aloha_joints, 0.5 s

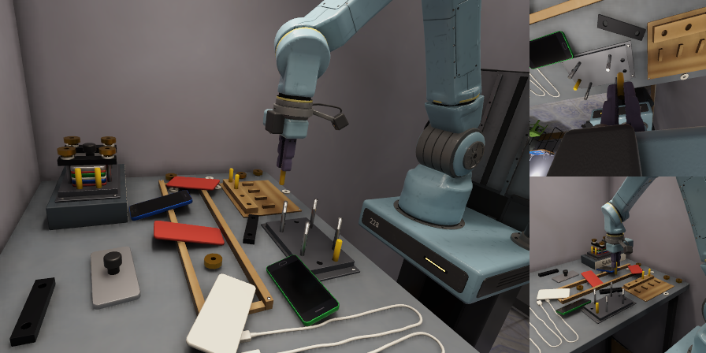R joints -2 21 -4 114 -13 53 -16, 496 -10 150, 0 -1 -100, -1 -100 1, 8. Torso joints 516. Camera 769 461 318, -42 -84 -34, -91 41 11
[-0.035, 0.363, -0.068, 1.992, -0.220, 0.922, -0.281, 0.12, 0.516]

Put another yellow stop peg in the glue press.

[-0.249, 0.379, -0.026, 2.017, -0.221, 0.876, -0.004, 0.00, 0.516]
